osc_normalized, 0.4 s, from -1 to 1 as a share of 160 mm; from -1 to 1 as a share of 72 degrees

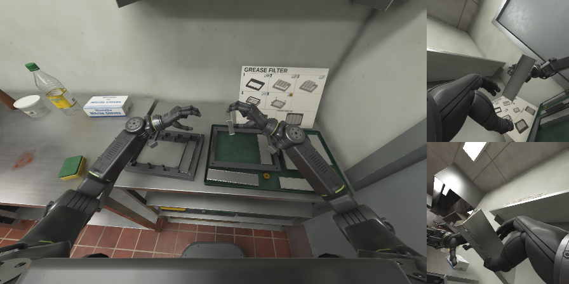R 513 -66 242, 29 88 -37, 32 27 91, 45, tips 13 10 104, 20 67 105, 5 67 105, -8 36 47, -18 35 43. L 542 75 198, 22 -84 -50, -19 47 -87, 60, tips 12 -3 104, 20 -75 105, 5 -76 105, -8 -33 55, -18 -33 50. Base. Head 0 50. Camera 131 0 572, 63 0 -77, 0 -100 0

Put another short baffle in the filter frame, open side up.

[0.023, 0.234, 0.102, 0.123, 0.051, -0.019, 0.26, 0.000, 0.000, 0.000, 0.000, 0.000, 0.000, 0.000, 0.000, 0.000, 0.000, 0.000, 0.000, 0.000, 0.000, 0.000, 0.025, -0.101, 0.247, -0.236, 0.117, 0.093, -0.48, 0.000, 0.000, 0.000, 0.000, 0.000, 0.000, 0.000, 0.000, 0.000, 0.000, 0.000, 0.000, 0.000, 0.000, 0.000, 0.000, 0.000, 0.000, 0.000, 0.000]
